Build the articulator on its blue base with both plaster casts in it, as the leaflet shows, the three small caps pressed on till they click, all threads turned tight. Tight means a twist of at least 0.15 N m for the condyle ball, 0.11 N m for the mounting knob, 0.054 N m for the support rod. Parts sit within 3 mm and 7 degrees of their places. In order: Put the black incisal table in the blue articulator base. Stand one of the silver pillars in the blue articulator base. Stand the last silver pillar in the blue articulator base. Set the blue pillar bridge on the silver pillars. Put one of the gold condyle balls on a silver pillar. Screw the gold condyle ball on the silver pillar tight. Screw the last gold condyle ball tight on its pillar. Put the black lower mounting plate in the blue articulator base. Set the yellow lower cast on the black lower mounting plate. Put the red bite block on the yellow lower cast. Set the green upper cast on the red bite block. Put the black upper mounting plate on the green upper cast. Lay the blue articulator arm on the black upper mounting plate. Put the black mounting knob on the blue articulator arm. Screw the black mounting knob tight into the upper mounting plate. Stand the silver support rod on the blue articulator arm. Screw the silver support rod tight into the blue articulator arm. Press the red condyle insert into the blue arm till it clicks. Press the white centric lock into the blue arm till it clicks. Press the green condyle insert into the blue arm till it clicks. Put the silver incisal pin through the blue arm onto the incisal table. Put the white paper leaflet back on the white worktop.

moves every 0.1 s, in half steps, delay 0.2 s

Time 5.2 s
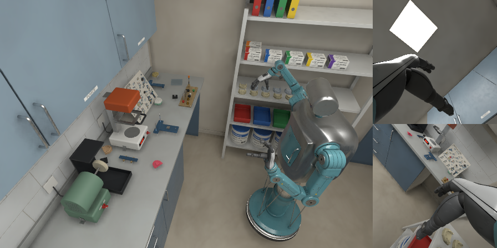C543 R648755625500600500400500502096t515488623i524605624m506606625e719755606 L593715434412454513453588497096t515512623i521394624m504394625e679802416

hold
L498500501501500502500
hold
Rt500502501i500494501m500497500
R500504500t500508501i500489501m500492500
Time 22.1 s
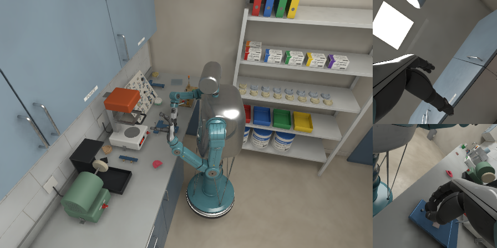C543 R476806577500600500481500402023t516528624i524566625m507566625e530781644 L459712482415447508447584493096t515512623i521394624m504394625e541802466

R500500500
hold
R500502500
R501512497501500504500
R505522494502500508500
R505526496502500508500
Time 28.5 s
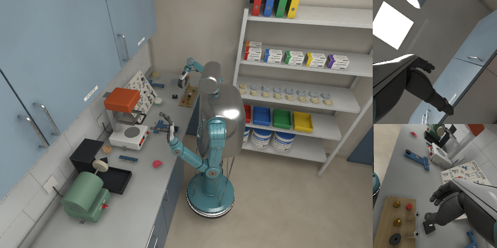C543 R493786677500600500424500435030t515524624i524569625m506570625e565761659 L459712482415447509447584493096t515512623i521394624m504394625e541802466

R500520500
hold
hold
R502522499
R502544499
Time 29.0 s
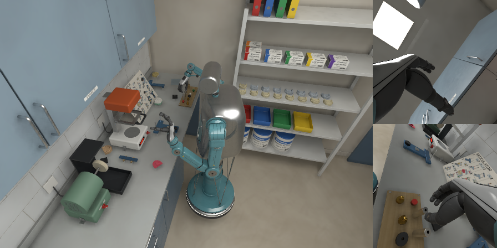C543 R493793677500600500422500437030t515524624i524569625m506570625e566763657 L459712482415447508447584493096t515512623i521394624m504394625e541802466

R502550499
R500544500501500497500
R500528500
R500510500500500500500
hold
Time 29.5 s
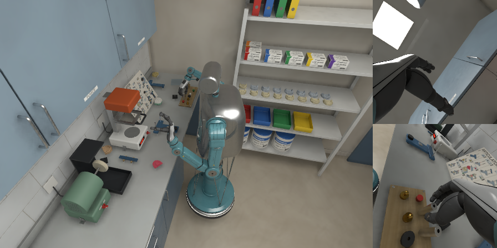C543 R493804677501600500422501437030t515524624i524569625m506570625e567766655 L459712482415447508447584493096t515512623i521394624m504394625e541802466

hold
Rt500503500i500499500m500497500
Rt500508500i500493500m500492500
Rt500512500i500490500m500488500
Ri500490500m500495500
Rt500504500i500496500m500495500
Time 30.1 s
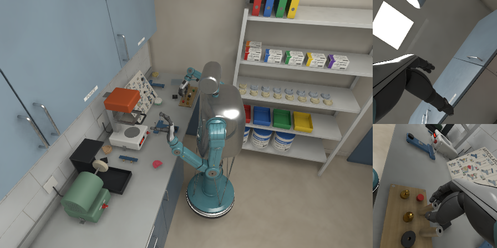C543 R493804677500600500422500437016t515531624i524563625m506562626e567766655 L459712482415447508447584493096t515512623i521394624m504394625e541802466

Rt501504498i499499499m500497498
Rt502515494i498494497m500492496
Rt503524490i498489496m499489494
R500498500t503525489i498487495m499488494
R500486500i498486495
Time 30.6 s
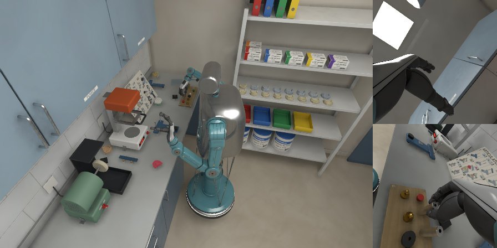C543 R493804677501600500422500437010t515535623i523561625m506559625e567766655 L459712482415447508447584493096t515512623i521394624m504394625e541802466

R500470500m500487494
R500456500t501522491
R500446500
R500446500
R500454500
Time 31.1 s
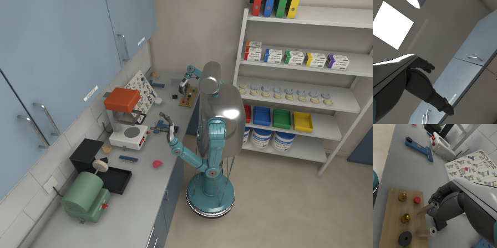C543 R493795677500600500422500437008t516537623i524561625m505558625e566764657 L459712482415447508447584493096t515512623i521394624m504394625e541802466

R500474500
R500492500
hold
hold
R497500499
R492500494t500523490m500488494
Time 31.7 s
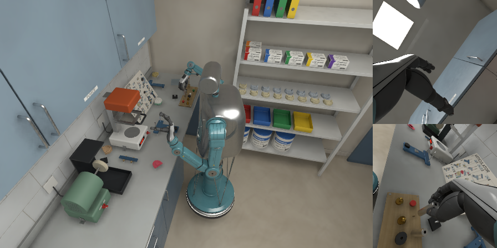C543 R493789677501600500422500437008t516536623i524560625m505558625e566762658 L459712482415447508447584493096t515512623i521394624m504394625e541802466

R482500483
R470498470e487508500
R457496457e477514499
R446494446500498500500t499522491e466518498
R438490435e458518498
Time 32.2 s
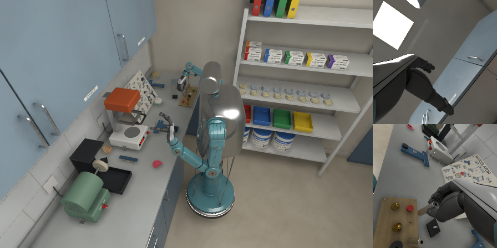C543 R487789671501600500422501437008t516536623i524560625m505558625e563764658 L459712482415447508447584493096t515512623i521394624m504394625e541802466

R433482424500498500500e450516501
R432474416501496502500e444512503
R433468412e440506502
R436462409498498501500e436500503
R443458409498498501500e434494504
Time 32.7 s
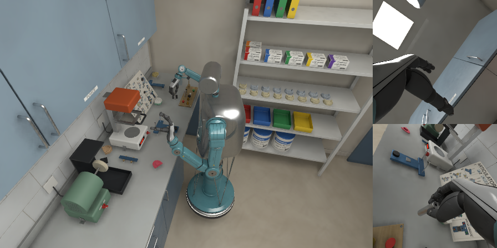C543 R470784650501600501424501435008t515536623i524560625m505558625e548767658 L459712482415447508447584493096t515512623i521394624m504394625e541802466

R450456411e436490503
R457454415e437486500
R467454420e441484499
R475456424e445482498
R480460429e449480497
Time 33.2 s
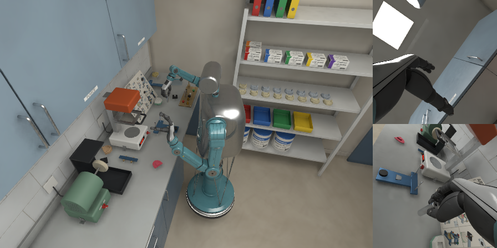C543 R458772626501600501424501435008t515536623i524560625m505558625e531763659 L459712482415447508447584493096t515512623i521394624m504394625e541802466

R484462436499502503500e455480497
R491464442e460478498
R493470450498504501500e466478498
R496474459e472480498
R499480469498502501500e481484500
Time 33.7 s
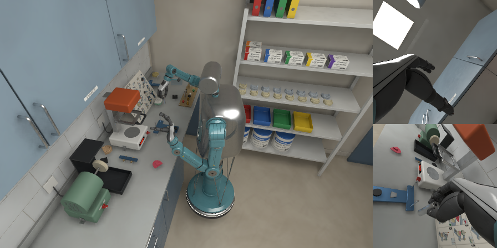C543 R454762609500600501423501436008t515536623i524560625m505558625e518757658 L459712482415447508447584493096t515512623i521394624m504394625e541802466

R501486477498502501500e487488500
R500492485e492492500
R500496494
hold
R500498500
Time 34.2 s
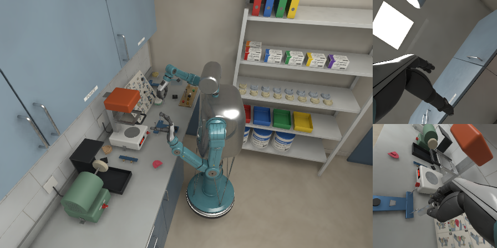C543 R454759603500600500422500437008t515536623i524560625m505558625e515754657 L459712482415447508447584493096t515512623i521394624m504394625e541802466

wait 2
R490510495
R473526487
R461540481
R455548476
R465548481
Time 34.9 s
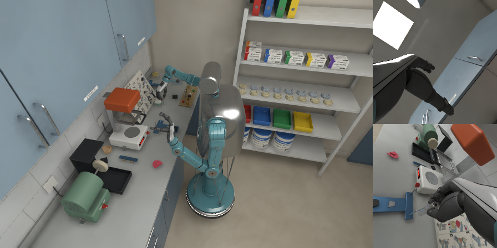C543 R451762602500600500422500437008t515536623i524560625m505558625e512756655 L459712482415447508447584493096t515512623i521394624m504394625e541802466

R481542491
R495530497
hold
Ri497486494
hold
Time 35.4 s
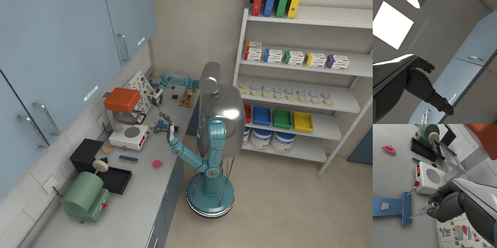C543 R445773598500600500422500437008t515536623i524560625m505558625e511761652 L459712482415447508447584493096t515512623i521394624m504394625e541802466

hold
R501508502499500503500
R501518502500500506500
R501524502498500507500
R501524502498500507500
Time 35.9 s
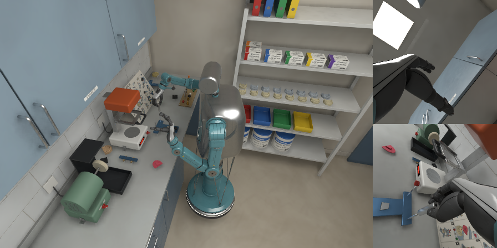C543 R445774598499600499422499437008t514536623i524559624m505558625e513762653 L459712482415447508447584493096t515512623i521394624m504394625e541802466

R501518502
hold
R500502500
hold
hold
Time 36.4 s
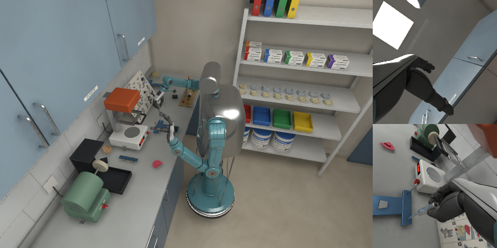C543 R445778599495600499422495437008t514536623i524559624m505558625e516763653 L459712482415447508447584493096t515512623i521394624m504394625e541802466

R499500498
R501504497504500499500
R501506497
R499508498
R500510500
R500510500
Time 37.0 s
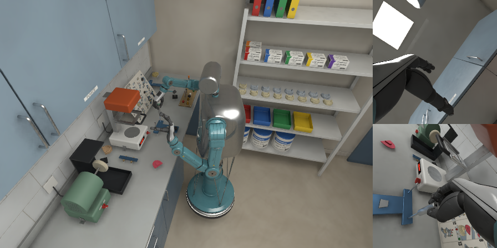C543 R445780598495600500422497437008t514536623i524559624m505558625e516764653 L459712482415447508447584493096t515512623i521394624m504394625e541802466

R500506500
hold
hold
R500500500
R500500500501500502500
R500502500
